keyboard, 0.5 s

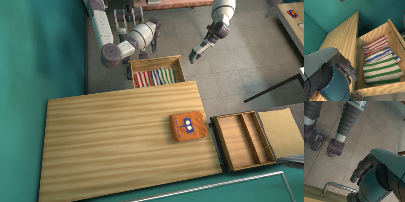R 48 1021 860, 8 84 -54, 8 53 84, 28, tips 21 34 153, 30 82 155, 6 83 154. L 365 895 673, 1 99 -12, 86 5 50, 34, tips 21 -31 153, 30 -85 154, 5 -85 154. Base. Camera 1814, 3 94 33, 100 -3 0

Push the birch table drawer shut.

R> a2 f53 w5 k5 q9 j5 x1 L> d29 r3 w11 k2 q6
